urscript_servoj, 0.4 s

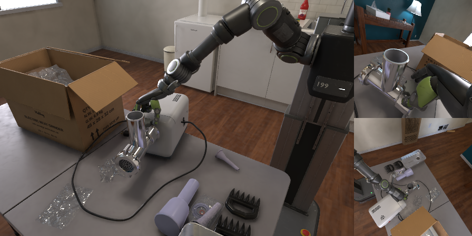R joints 133 17 -43 93 98 -14 -50, 482 -522 208, 32 12 -94, 36 -93 0, 54, tips 17 15 113, 25 85 113, 7 86 115, -12 46 63, -26 44 58. Torso joints 800. Camera 996 -48 681, -69 -46 -56, -55 83 0
servoj([2.3158, 0.2960, -0.7495, 1.6218, 1.7037, -0.2383, -0.8725])
rq_move(90)
set_thumb([0.017, 0.015, 0.113])
set_index([0.025, 0.085, 0.113])
set_middle([0.007, 0.086, 0.115])
set_ring([-0.012, 0.046, 0.063])
set_little([-0.026, 0.044, 0.058])
set_torso([0.800])

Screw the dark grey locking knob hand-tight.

servoj([2.3467, 0.4310, -0.7720, 1.5400, 1.5870, -0.4457, -1.0993])
rq_move(86)
set_thumb([0.016, 0.014, 0.113])
set_index([0.025, 0.086, 0.114])
